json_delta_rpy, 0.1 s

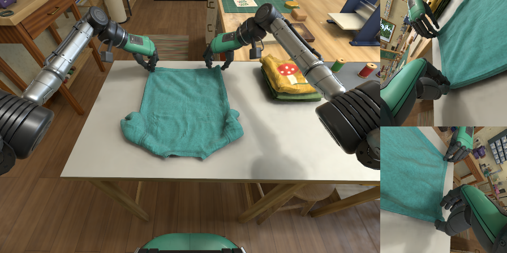R 699 -99 900, 27 4 -96, 20 97 9, 33, tips 15 23 124, 21 71 125, 4 71 125, -12 70 122, -28 73 109. L 696 146 891, 27 -3 -96, -19 98 -9, 0, tips 15 -43 124, 21 -53 126, 3 -48 126, -13 -47 122, -28 -49 109. Base. Head 0 46. Camera 135 0 1282, 60 0 -80, 0 -100 0

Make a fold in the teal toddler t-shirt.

{"right": {"position": {"x": -0.4, "y": 0.0, "z": 3.4}, "thumb": {"thumb_x": 0.2, "thumb_y": -0.9, "thumb_z": 0.1}, "index": {"index_x": 0.0, "index_y": 1.5, "index_z": 0.0}, "ring": {"ring_x": 0.0, "ring_y": 2.0, "ring_z": 0.0}, "little": {"little_x": 0.0, "little_y": 1.5, "little_z": 0.0}}}
